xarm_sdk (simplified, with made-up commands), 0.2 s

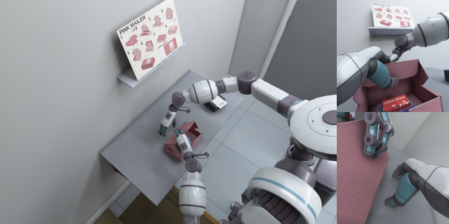R 736 41 913, 0 1 -100, 8 100 1, 79, tips 21 8 153, 30 108 154, 6 108 154. L 608 42 995, 55 -58 -60, -73 0 -68, 24, tips 22 -36 153, 30 -81 155, 6 -80 155. Base. Camera 167 591 2212, 42 -41 -81, -75 -66 -5
right.set_servo_cartesian([736.0, 41.2, 912.7, 179.2, 0.1, 175.4])
right.set_gripper_position(567)
right.move_thumb(21.2, 8.1, 153.1)
right.move_index(29.7, 108.0, 154.3)
right.move_middle(5.7, 107.9, 154.4)
left.set_servo_cartesian([607.9, 41.8, 994.8, -131.3, -25.0, -116.0])
left.set_gripper_position(171)
left.move_thumb(22.5, -36.5, 152.6)
left.move_index(29.7, -81.2, 155.0)
left.move_middle(6.1, -80.4, 154.6)
base.move(0.0, 0.0, 0.0)

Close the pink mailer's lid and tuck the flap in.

right.set_servo_cartesian([722.1, 42.7, 912.6, 179.3, 0.1, 176.4])
right.set_gripper_position(570)
right.move_thumb(21.3, 7.7, 153.1)
right.move_index(29.6, 107.7, 154.2)
right.move_middle(5.8, 108.1, 154.4)
left.set_servo_cartesian([594.5, 40.9, 992.6, -130.9, -25.0, -115.0])
left.set_gripper_position(174)
left.move_thumb(21.5, -36.0, 152.6)
left.move_index(29.7, -81.5, 154.6)
left.move_middle(6.1, -81.3, 154.1)
base.move(0.1, 0.0, 0.0)
